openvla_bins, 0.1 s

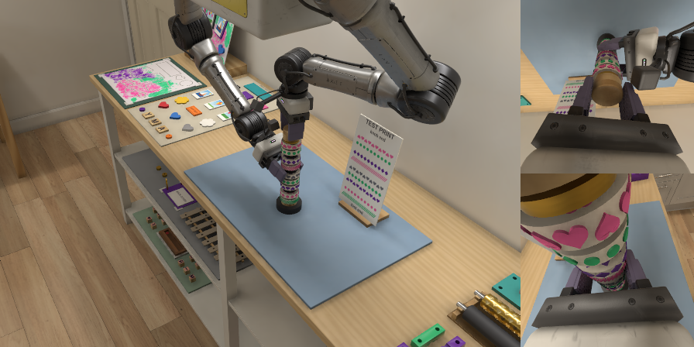R 79 -8 1398, 60 73 -33, -76 38 -53, 51. L 80 -111 1322, 0 81 58, -30 -55 78, 43. Camera 1737, 0 -81 -58

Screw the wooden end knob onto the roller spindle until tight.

128 128 128 128 128 128 116 128 128 128 128 162 153 103
